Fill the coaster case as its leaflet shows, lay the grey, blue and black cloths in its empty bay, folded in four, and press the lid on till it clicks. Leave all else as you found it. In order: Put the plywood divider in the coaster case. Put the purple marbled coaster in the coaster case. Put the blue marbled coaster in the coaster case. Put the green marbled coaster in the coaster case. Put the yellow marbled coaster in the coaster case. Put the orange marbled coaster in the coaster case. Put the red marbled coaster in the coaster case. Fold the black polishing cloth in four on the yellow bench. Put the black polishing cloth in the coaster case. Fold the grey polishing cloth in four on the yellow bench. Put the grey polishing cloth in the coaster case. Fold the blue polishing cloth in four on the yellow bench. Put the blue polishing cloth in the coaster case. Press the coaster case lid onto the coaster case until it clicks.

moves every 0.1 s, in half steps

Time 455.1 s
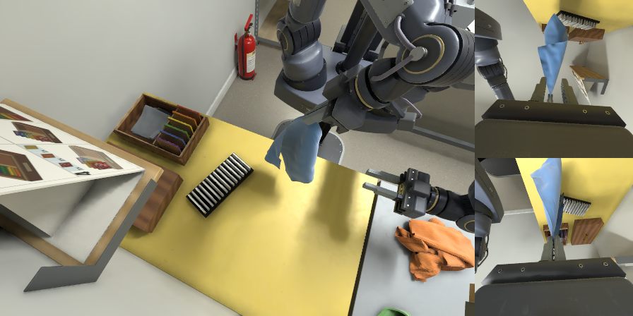C565 R535603324454586521457500410002e543542387 L580641303410509542458500409030e628566313

Re499464492 Le491492476
R500498503e501470493 L500498503e493492481
Re501476493 Le493494486
Re501482493 Le496496489
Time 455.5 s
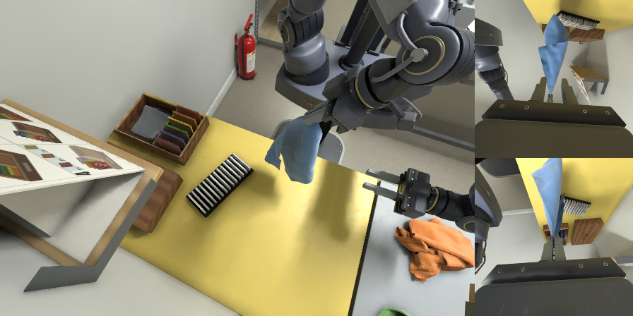C565 R535603324454586521457500410002e543536386 L580641303410509542458500409030e627564309

L499496501
hold
hold
hold
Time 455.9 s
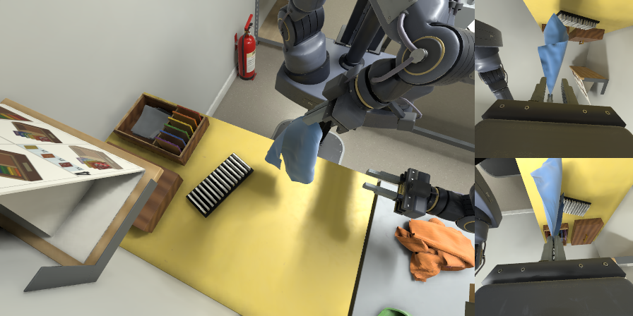C565 R535603324454586521457499410002e543535386 L580641303410509542458500409030e627564308

hold
hold
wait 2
R499498504500506500500 L499500504
R500498506500512500500 L496502504
